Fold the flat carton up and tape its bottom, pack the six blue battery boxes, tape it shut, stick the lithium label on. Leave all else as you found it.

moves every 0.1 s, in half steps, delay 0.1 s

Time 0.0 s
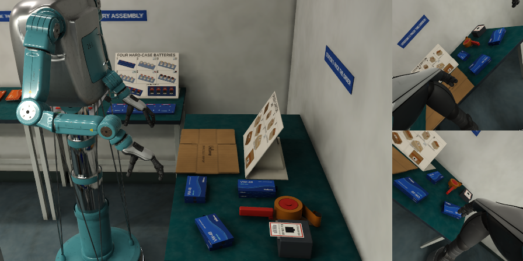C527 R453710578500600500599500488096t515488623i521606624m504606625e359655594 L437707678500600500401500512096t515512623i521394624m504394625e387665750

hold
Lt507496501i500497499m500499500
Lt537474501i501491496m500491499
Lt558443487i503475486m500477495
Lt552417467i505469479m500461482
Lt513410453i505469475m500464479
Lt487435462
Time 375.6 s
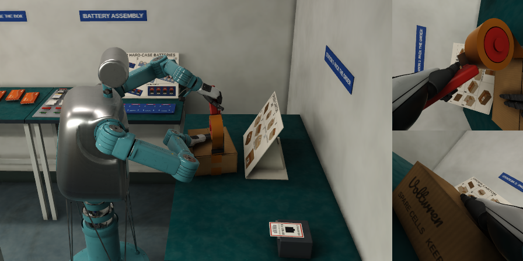C527 R511757702538590522579456543029t551605574i527644595m504654601e488722609 L523696705527582551406510533000t564403578i522458576m505458569e459667756

L498522538485500499500
Ri500498502 L498522538487500499500
Ri500499501 L497522537487500499500
L497524537487500499500
Ri500497503m501490510 L498524538487500499500e477520538
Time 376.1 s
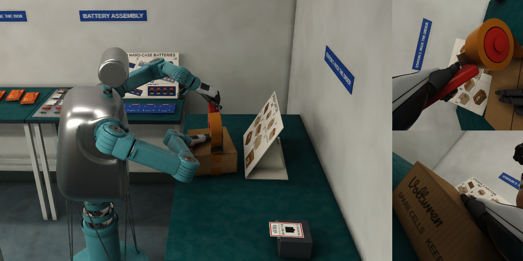C527 R511757702539590522579456543029t551605574i527645596m504654601e488722609 L522702714528588538406516531000t564403578i521458576m505458569e453674768

L499524536487500499500e476518536
L497524535488500498500e473522537
Ri500497504 L497524537488500498500e472522534
Rm501490510 L497524537490500498500
L498524538490500498500
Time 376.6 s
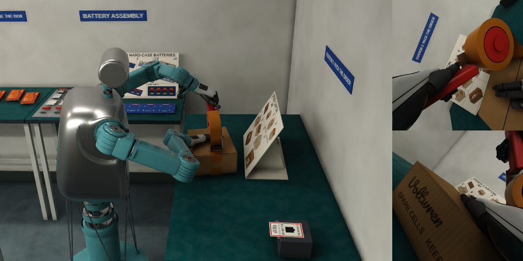C527 R511757702539590522579456543029t551605574i527644596m504654602e489722609 L521708723529592526407522528000t564403578i521458576m505458569e445680779

L498522538490500498500
Ri499498503 L498522540492500499500
L497520535494500500500
Ri500498502 L499512521496500500500
Ri500497503m501489511
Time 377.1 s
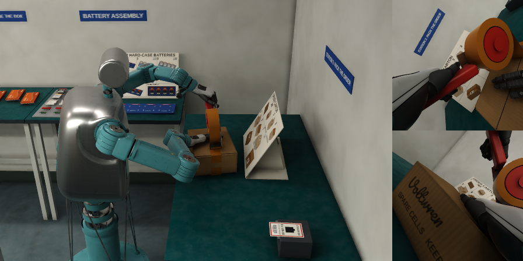C527 R511757702539590522579456543029t550605574i527644596m504654602e489722609 L520712731530594517407525526000t564403578i521458576m505458569e438685786

L502502501
Ri500497502
Rt500500499i499496503
R485502490494494511500 L501502503
R463482479491488514500i499496504 L500504504
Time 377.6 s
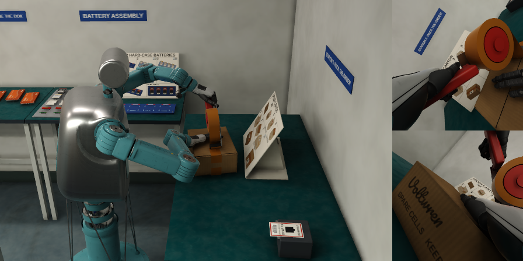C527 R511757702538590522579456543028t550605574i527643596m504654602e489722609 L520713732530594516407525526000t564403578i521458576m505458569e437685786

R437474470488478515500t503500501e513472466 L499506508502500501500
R415482464489466513500t505499501e510474452 L498506510500500500500
R410492455492460510500i501501499m501493506e502480439 L499506513
R417496447493460508500i501502499m501497503e497480428 L500506517503500499500
R447498431493464508500t501500500m501498502e492470407 L499504519503500499500
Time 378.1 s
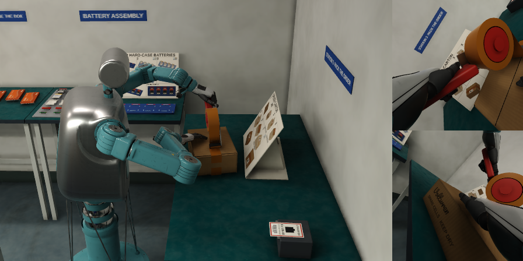C527 R492752693525594524568465565024t555604574i526640599m505646609e490718599 L520714734530594515407526525000t564403578i521458576m505458569e436686787

R486500413493470506500t501500500i500502499m501499501e480458379 L498506523500500500500
R513500398493474506500t501500500i500502498m500500499e463448362 L497510531498500499500
R523500393493474506500t498501500m499501499e446440360 L494514543496500499500
R539500410497480503500t499500500m499499501e446442388 L493520553494500500500
R560502437501488503500t498501500m499499501 L496520556494500500500
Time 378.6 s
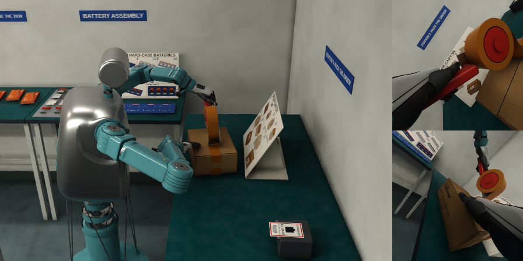C527 R492752667515596525548471583028t555604574i527644597m506650606e480704563 L519716743531595509407528524000t564403578i521458576m505458569e427689793

R578504463504494501500m499501499 L496522556492500499500
R586508481504498500500t501500500 L496522556492500499500
R567520493505500498500m498502498 L494522555493500497500
R532536499506500496500t501499500m498502498 L494520555494500498500
R509538499m498501499 L494520555494500500500
